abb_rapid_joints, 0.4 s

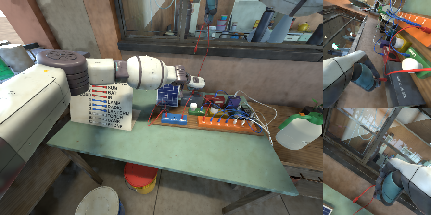R joints 134 32 -79 81 58 -74 50, 947 -111 523, 30 -1 -95, 95 1 30, 0, tips 24 48 134, 28 64 136, 9 56 80. L joints 120 22 -105 81 51 -22 -1, 939 -113 155, 67 0 -74, -16 97 -15, 0, tips 21 -46 153, 25 -68 154, 9 -56 78. Torso joints 406. Base. Camera 229 11 585, 75 10 -66, 14 -99 0
T_ROB_R: MoveAbsJ [134.3,31.7,-79.0,80.5,58.3,-74.3,49.5], vmax, fine, tool0;
T_ROB_R: g_MoveTo 0.0;
T_ROB_R: Set_thumb [23.5,48.0,134.2];
T_ROB_R: Set_index [27.8,64.3,135.5];
T_ROB_R: Set_middle [8.8,55.7,79.6];
T_ROB_L: MoveAbsJ [120.3,21.5,-104.9,81.1,51.1,-21.6,-1.0], vmax, fine, tool0;
T_ROB_L: g_MoveTo 0.0;
T_ROB_L: Set_thumb [20.9,-46.3,152.7];
T_ROB_L: Set_index [24.7,-67.6,154.5];
T_ROB_L: Set_middle [8.7,-56.2,78.4];
Set_torso [405.8];
Set_base [0.0,0.0,0.0];

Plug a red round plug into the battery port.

T_ROB_R: MoveAbsJ [134.3,31.7,-79.0,80.4,58.3,-74.3,49.4], vmax, fine, tool0;
T_ROB_R: Set_thumb [24.4,53.3,131.4];
T_ROB_R: Set_index [28.7,59.9,133.0];
T_ROB_R: Set_middle [8.8,55.7,79.5];
T_ROB_L: MoveAbsJ [118.8,22.5,-103.5,81.9,48.8,-21.2,0.1], vmax, fine, tool0;
T_ROB_L: Set_thumb [21.6,-53.0,150.7];
T_ROB_L: Set_index [25.6,-59.9,151.7];
T_ROB_L: Set_middle [8.7,-56.2,78.3];
Set_base [0.0,0.1,0.0];
